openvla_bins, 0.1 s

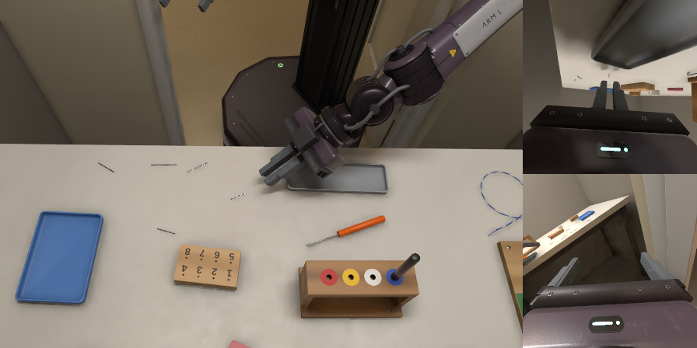R -178 -392 1023, -44 86 -27, -83 -27 49, 110. L 15 2 780, -76 57 32, 42 80 -42, 10. Camera 721, 5 -48 -87

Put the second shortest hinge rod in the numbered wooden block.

128 128 128 128 128 128 255 119 132 129 128 128 128 23
